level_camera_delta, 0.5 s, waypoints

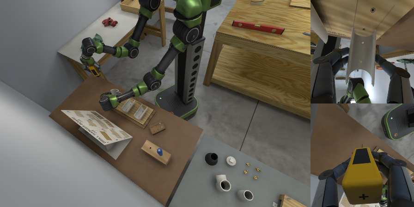R -566 814 805, 1 100 1, 99 -1 11, 35, tips 0 -26 144, 12 26 146, -12 27 146. L -428 954 672, 24 67 70, -94 -2 34, 54, tips 0 36 145, 12 -36 147, -12 -35 147. Base. Camera 1907, -10 86 51, 99 11 0

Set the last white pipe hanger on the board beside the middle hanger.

R500499500500500500485t500532487i500471489m500472490 L508493515438509530485t500488498i500511499m500509499 B500500500
